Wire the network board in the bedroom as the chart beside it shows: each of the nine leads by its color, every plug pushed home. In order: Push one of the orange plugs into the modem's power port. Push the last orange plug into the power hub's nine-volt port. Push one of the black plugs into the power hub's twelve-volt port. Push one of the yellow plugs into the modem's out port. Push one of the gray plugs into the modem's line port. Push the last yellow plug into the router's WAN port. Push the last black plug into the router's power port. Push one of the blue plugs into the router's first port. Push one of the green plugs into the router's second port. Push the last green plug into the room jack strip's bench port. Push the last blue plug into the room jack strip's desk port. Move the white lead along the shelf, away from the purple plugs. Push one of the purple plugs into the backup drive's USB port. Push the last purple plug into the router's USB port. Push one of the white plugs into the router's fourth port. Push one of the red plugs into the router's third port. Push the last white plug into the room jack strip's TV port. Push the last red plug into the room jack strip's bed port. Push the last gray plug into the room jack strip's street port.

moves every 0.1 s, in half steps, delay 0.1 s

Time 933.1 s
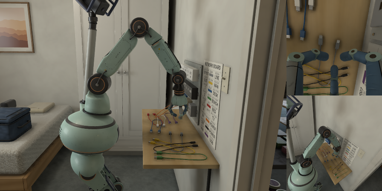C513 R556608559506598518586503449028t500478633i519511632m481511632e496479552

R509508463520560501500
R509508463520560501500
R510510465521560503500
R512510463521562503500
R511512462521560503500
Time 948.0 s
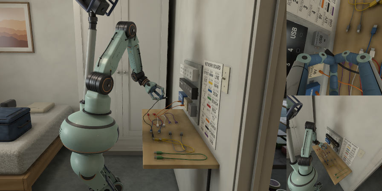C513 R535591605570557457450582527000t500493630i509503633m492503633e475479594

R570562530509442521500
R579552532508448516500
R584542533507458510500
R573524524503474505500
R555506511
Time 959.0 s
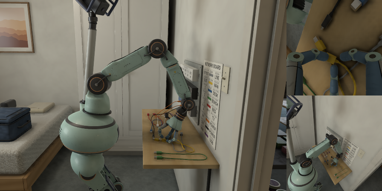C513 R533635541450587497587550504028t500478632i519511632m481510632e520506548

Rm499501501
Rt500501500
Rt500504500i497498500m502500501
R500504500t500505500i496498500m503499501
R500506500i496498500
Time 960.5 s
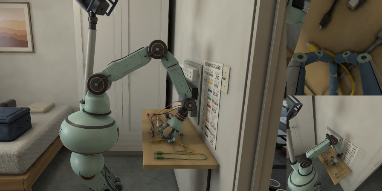C513 R534636540450586497586550503010t500484632i508505633m487505633e520507548

R498486501i493496495m508498495
R500470500t500505497i493496495m508497495
R500460500i495497497m506498497
R500458500t500500502i500501502m500501502
R500466500t500502503i498500503m503500503
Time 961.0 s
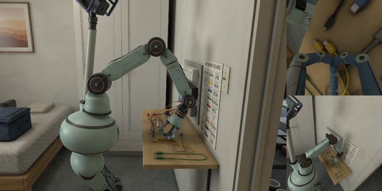C513 R533630541450586498586550504000t500489630i505502630m492503630e518503548

R500476500t500503502i499500502m503500502
Rt500505500m505498500
R500496500t500506500
Rt500504499m503499498
R500500500t500503498i495497497m506497496
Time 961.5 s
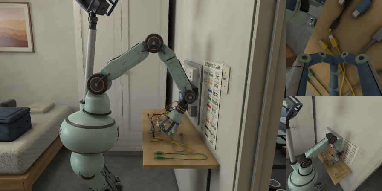C513 R534625541450586498586550504000t500491634i506503634m493503634e515499548

R500500500t500503497i495497496
hold
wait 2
Rm505497496
hold
Ri496497497
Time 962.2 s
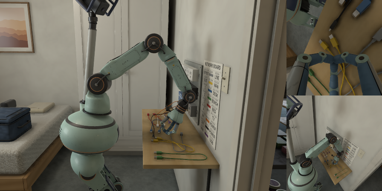C513 R534625541450586498586550504000t500492633i505503634m493503634e515499548

R500506500
R500520500
R500532500
R500534500i497497497m504497497
R500532500t500503498m504497497
R500534500m504497497
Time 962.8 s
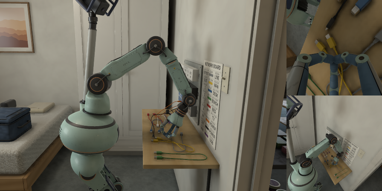C513 R534630541450586498586551504000t500492633i506503634m493503634e518503548

R500528500m504498496
R499514498
Rt500507495i490494492m510495492
Rt500512491i484490486m516491486
Rt500514489i481488482m519489482
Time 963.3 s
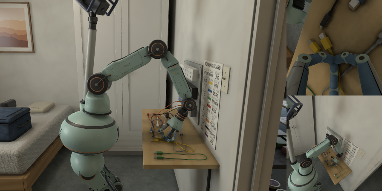C513 R533636541450586498586550504000t500492633i505503633m493503634e520507548

Rm519490482
Ri482489483
R498500501
Ri481489483
hold
hold
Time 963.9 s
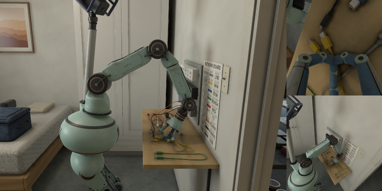C513 R533636541450586498586550504000t500493632i504502633m494502633e520507548

Rt500511491i484491485m517492485
Rt500502495i494497492m507498492
Rt500490499i509505498m493506498
Rt500486501i515509500m487509500
Rm486510501
Rm487509502
R500502500m490507502
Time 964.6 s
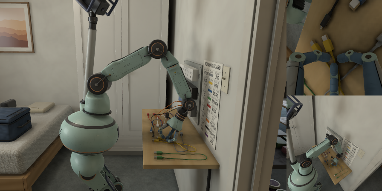C513 R533636541450586498586550504020t500480632i516509632m485508631e520507548

Rt500499500
Rm494505503
Rm494505504
Rm495505504
Rm495505505
hold
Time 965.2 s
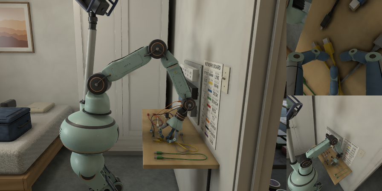C513 R533635541450586498586550504029t500478633i519511632m480511630e520506548

Rm495506505
Rm495506505
R500500500m495506505
Rm496506506
hold
R501502497
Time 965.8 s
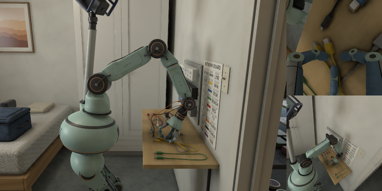C513 R533635541450587497586550503029t500478633i519511632m480511633e520506548

hold
hold
R500496500
R500490500m496505503
R500484500
R501482497501504502500m499500499
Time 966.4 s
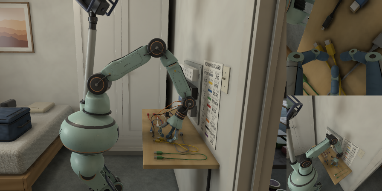C513 R533633541450587498586550504032t500478633i519511632m478515636e519505548

R501486497501516502500m502496497
R499490496502530503500m503496497
R501492494501536504500
R501492494501538504500m502498499
R499492496502538503500
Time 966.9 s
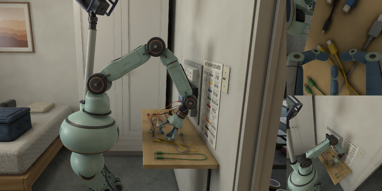C513 R533630540448585509584552485029t500478633i519511632m480512633e518504544

R499490496503538505500
R498492494503536505500
R499494496501534504500
R501496497499522503500
hold
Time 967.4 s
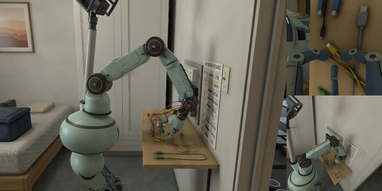C513 R533628540451583527572556459029t500478633i519511632m481511633e517503537

R500500500
hold
hold
R488510503500506500500
R477522508500512500500
R477530508
